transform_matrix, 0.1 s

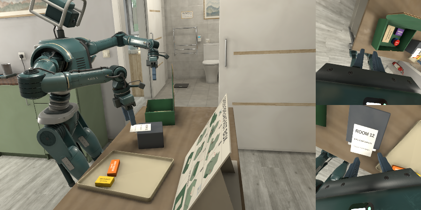R 396 -354 127, 14 10 -99, 49 -87 -1, 53. L 486 190 183, -1 -35 -94, 0 -94 35, 24. Base. Camera 556 -1370 522, -4 95 -31, 100 2 -6
right matrix: 0.858 0.494 0.140 0.396 0.485 -0.869 0.095 -0.354 0.168 -0.014 -0.986 0.127; gripper: 0.053
left matrix: 1.000 0.003 -0.012 0.486 -0.001 -0.938 -0.346 0.190 -0.012 0.346 -0.938 0.183; gripper: 0.024
base: 0.000 0.000 0.000

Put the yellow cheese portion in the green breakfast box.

right matrix: 0.761 0.638 0.121 0.379 0.627 -0.770 0.117 -0.417 0.168 -0.013 -0.986 0.124
left matrix: 1.000 0.003 -0.011 0.486 -0.001 -0.939 -0.345 0.191 -0.012 0.345 -0.939 0.183
